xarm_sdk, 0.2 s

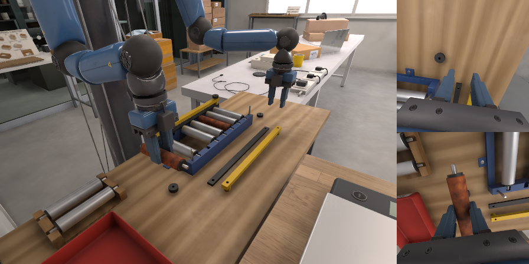R 433 -227 124, 5 0 -100, 2 100 1, 30. L 520 289 85, 0 0 -100, 100 -2 0, 34. Base. Camera 766 -497 435, -54 66 -52, 79 61 -4
right.set_servo_cartesian([433.1, -226.7, 124.3, 179.7, 3.0, 178.6])
right.set_gripper_position(268)
left.set_servo_cartesian([520.5, 288.8, 84.7, 179.9, 0.2, 89.0])
left.set_gripper_position(312)
base.move(0.0, 0.0, 0.0)

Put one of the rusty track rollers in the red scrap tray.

right.set_servo_cartesian([448.2, -282.9, 120.0, 179.8, 2.4, 178.7])
right.set_gripper_position(167)
left.set_servo_cartesian([520.5, 288.8, 84.6, 179.9, 0.2, 89.0])
base.move(0.2, 0.1, 0.0)
